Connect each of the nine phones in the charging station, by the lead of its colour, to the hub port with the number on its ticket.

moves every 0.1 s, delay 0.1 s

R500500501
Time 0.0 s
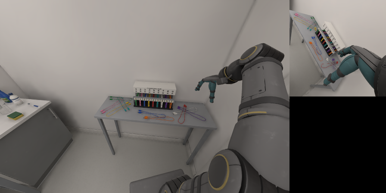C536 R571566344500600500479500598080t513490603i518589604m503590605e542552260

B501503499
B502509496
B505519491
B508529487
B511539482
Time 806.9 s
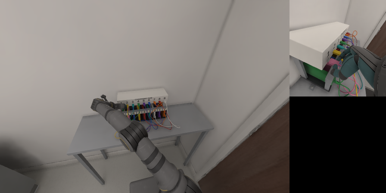C536 R457628387495584554599496516005t515526590i515550592m506537553e491583302

Rt501511495i502489493
Rt501513494i502488493
Rt502514493i503487492
Rt502515493i503486492
hold
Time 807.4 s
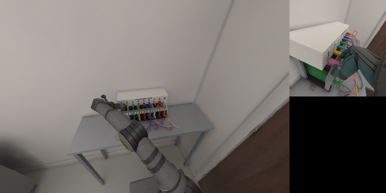C536 R457628387494584554599496516005t515526590i515550592m506537553e491583302

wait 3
R501500502t503521487i505480485
R501500503t504527481i507475479
Rt504528480i507475478
R501500505500500499500
R501500506i507474477
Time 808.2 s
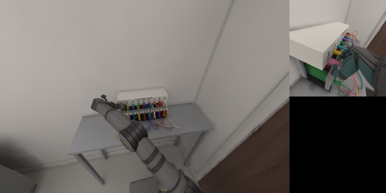C536 R457628387494584554599496516005t515526591i515550592m506537553e491583302

R500501507t504528479
R500501507
R500501508
R499501509500500499500
R499501509
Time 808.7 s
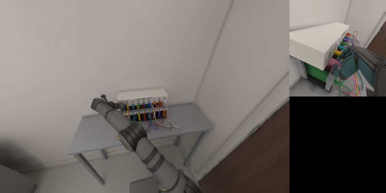C536 R457628389495584554599495516004t515527591i515550592m506537553e490586304

R499501508
R498502508
R498502508
R498502508501499500500
R499500506
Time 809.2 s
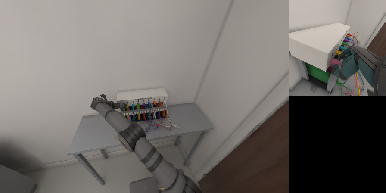C536 R456629390496584554599494516003t513529590i515552593m506537553e489589305

hold
R500500506500500500500
hold
hold
hold
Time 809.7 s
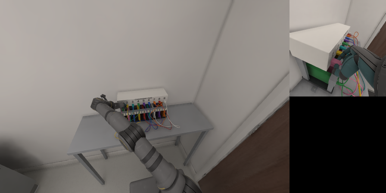C536 R456629390497584554599494516003t513529590i515552593m506537553e489589305

R500500505t503514492i504483490
R500499503t501500500i500499500
R500499502t500499500i500501500
R501500500500500500500t501498500i500502500
R501500499t500497500i500502500
R502499498t500497500i500502500
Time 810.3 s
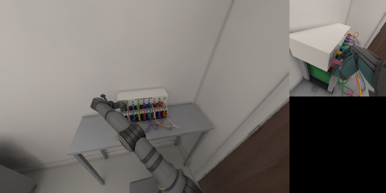C536 R456629389497584554599494516006t513527590i514554593m506537553e489588304

R502495497t500494500i499505499m500499503
R502491494t501496501i500503499m500500505
R503484490m500500506
R505478487i500499499m500500505
R513472485499500501500m500500504
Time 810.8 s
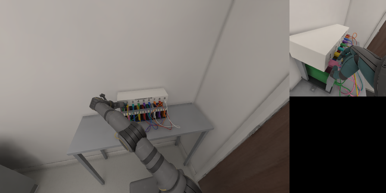C536 R457624386497584554599494516013t514522591i514558592m506537559e490583301

R523470486498500501500m500500503e523465487
R536473489497499503500
R543480493496499503500
R540488496496499504500
R531494498496499503500
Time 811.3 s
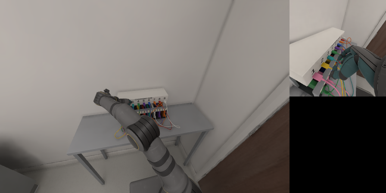C536 R470614382493586551598498517012t514522591i514557592m506537562e502567295

R518497500m500500501
hold
hold
hold
hold
R507503504497500500500t501505500i501495500
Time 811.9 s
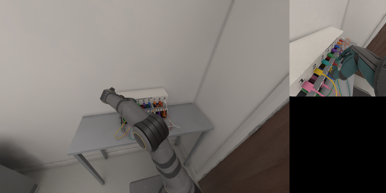C536 R475613381491587549598500518012t514522591i514557592m506537563e506565294

R514508509494500499500
R525514515489500498500t500505500
R531518520485500497500t500502499i500497499m500500499
R533520521484500497500t501509495i502491495m500500498
R530521519485500498500t500501500i499500500m499500500
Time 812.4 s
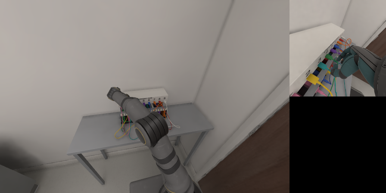C536 R484620387494594534598500518003t515528590i515550590m506537562e507568300

R521520513490500498500t500503498i500496498m500500499
R512519507t500496502i499505502m500500501
R504516503t500497501
R502513501i499504502
R501509500
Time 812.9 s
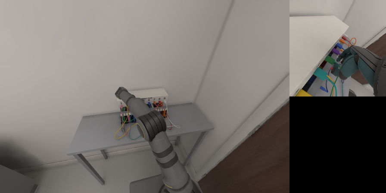C536 R490628390496597526598500518004t515528590i515552591m505537562e507572305

R501506500
hold
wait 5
Rt500503500i501497500
Rt500505500i501495500
hold
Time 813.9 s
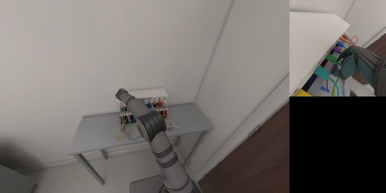C536 R490629390496597526598500518003t515528590i515551592m505537562e507572305

Ri500495500
Rt499502501i500495500
Rt500502501i500499500
Rt500501499i501497498
Rt501505497i502493496m500500498
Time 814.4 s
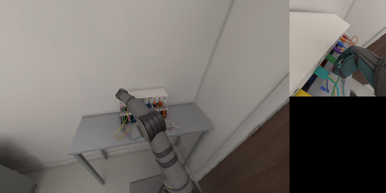C536 R490629390496597526598500518000t515532591i515546592m505537562e507572305

Rt501508495i502490494m500500497
Rt501509495i501490494
Ri501491495m500500497
Rm500500497
hold
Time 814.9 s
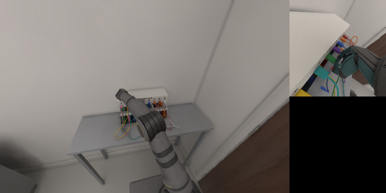C536 R490629390496597526598500518000t515532590i516544591m506537559e507572305

R500500502m500500497
R500500504
R499500506
R499500507m500500498
R499500508
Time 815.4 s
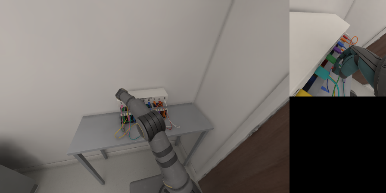C536 R490629391496597526598500518000t514532590i516545592m506537555e506573306

R498501509
R498501511m500501498
R497501511
R497501511
hold
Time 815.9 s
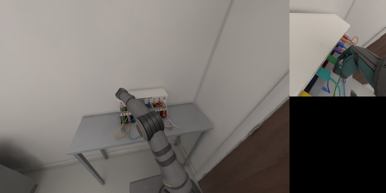C536 R489629393496597526598500517000t513533589i516546592m506538552e505574309

hold
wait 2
R499501507t503506497i502491495m500500501
R500501504t503501499i501497497m500499504
R501501501t502496501i500504499m500499506
R501500499t502494501i499506500m500498507
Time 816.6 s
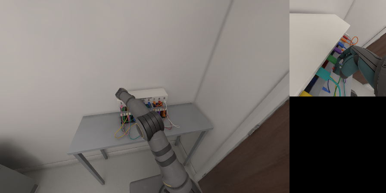C536 R489629392496596526598500517000t513533589i516546591m506537554e506573307

Rt501494502i499506501m500500503
R502499500499500500500t501494501i499506501m500500502
R501496499t501496501m500500502
R502492498t500499500i500501500m500500503
R504486497t500501500i500499500
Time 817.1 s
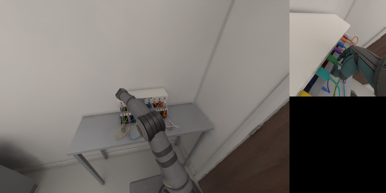C536 R490629391496597525598500518007t515525591i515554592m506536560e507572305

R509483498i500498500
R521485502
R531491505
R530501506
R521510505
